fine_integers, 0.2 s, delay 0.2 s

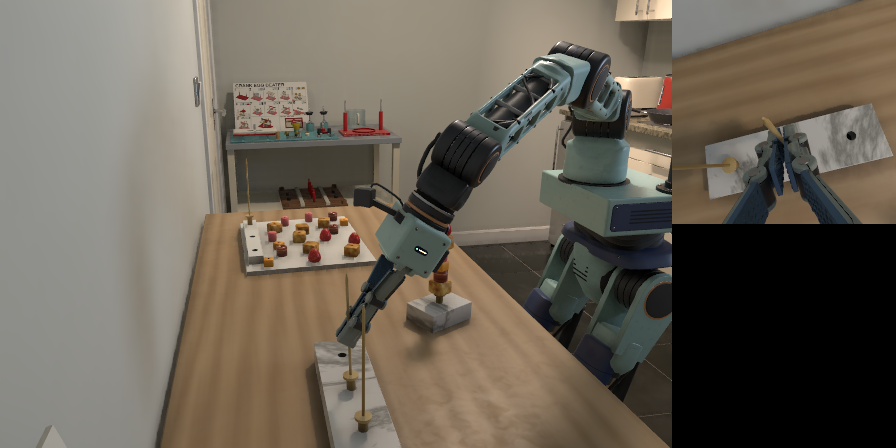R 672 473 125, 53 -2 -85, -2 -100 1, 3. Base. Camera 794 1160 504, -14 -94 -31, -99 15 -1
67215,47314,12498,30076,-264,8581,271,0,0,0

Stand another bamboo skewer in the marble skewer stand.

67196,47313,12294,30080,-259,8586,1,1,2,0
